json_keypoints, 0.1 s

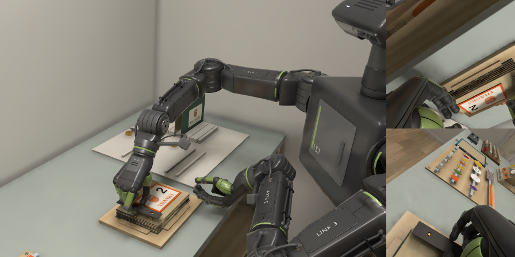R 523 -97 904, -5 4 -100, 62 79 0, 9, tips 17 30 107, 18 62 108, 6 45 62, -10 43 56, -22 42 51. L 359 -142 938, 83 -56 0, 6 10 99, 14, tips 15 -33 124, 24 -61 125, 6 -61 125, -10 -40 66, -22 -39 60. Base. Camera 567 738 1528, -18 -89 -42, -98 17 7
{"right": {"points": [528.9, -102.2, 1023.4, 513.9, -108.6, 903.6, 531.8, -85.9, 903.7], "thumb": [17.0, 29.8, 107.1], "index": [18.3, 62.2, 108.3], "middle": [6.1, 45.3, 62.4], "ring": [-10.0, 42.7, 55.9], "little": [-21.9, 42.2, 50.9]}, "left": {"points": [260.1, -74.5, 938.2, 360.3, -140.4, 955.1, 358.2, -143.7, 921.8], "thumb": [14.8, -32.6, 124.3], "index": [23.9, -61.2, 125.2], "middle": [5.8, -61.1, 125.4], "ring": [-10.2, -39.9, 65.9], "little": [-21.7, -38.6, 59.8]}, "base": [0.0, 0.0, 0.000]}

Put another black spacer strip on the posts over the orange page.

{"right": {"points": [529.1, -101.9, 1017.1, 516.9, -104.8, 897.4, 529.3, -89.1, 897.4], "thumb": [17.0, 35.8, 104.0], "index": [19.1, 55.4, 105.4], "middle": [6.2, 44.5, 63.1], "ring": [-10.2, 42.9, 55.8], "little": [-21.5, 42.2, 50.7]}, "left": {"points": [260.3, -74.3, 938.1, 360.5, -140.2, 955.0, 358.4, -143.5, 921.8], "thumb": [14.7, -32.7, 124.3], "index": [23.9, -61.1, 125.2], "middle": [5.8, -61.0, 125.4], "ring": [-10.4, -40.6, 64.9], "little": [-21.4, -38.6, 59.9]}}
